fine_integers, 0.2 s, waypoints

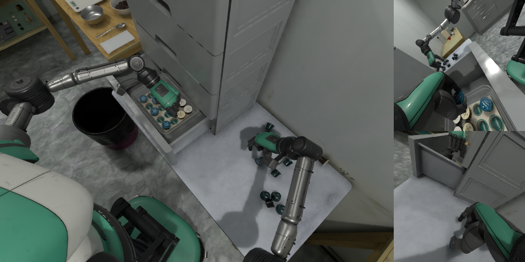R 565 -203 92, -18 1 -98, 37 93 -6, 26, tips 15 19 124, 15 75 125, 6 44 74, -10 40 66, -22 39 60. L 507 141 127, 7 -16 -98, 12 98 -15, 13, tips 15 -26 124, 15 -64 125, 7 -45 63, -10 -42 56, -22 -42 51. Base. Camera 235 -205 850, 33 28 -90, 60 -80 -3
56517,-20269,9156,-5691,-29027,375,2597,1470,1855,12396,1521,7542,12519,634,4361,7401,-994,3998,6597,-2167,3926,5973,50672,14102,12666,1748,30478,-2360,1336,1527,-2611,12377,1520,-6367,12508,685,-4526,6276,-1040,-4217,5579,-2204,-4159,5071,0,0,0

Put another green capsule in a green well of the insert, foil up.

57875,-22017,7447,-4922,-30215,172,2608,1480,1830,12397,1440,7575,12516,632,4363,7412,-996,4002,6573,-2150,3936,5975,51462,17114,10136,3609,30139,-1041,28,1670,-3582,12139,1697,-5424,12272,680,-4482,6280,-1016,-4204,5599,-2147,-4116,5099,24,15,-1
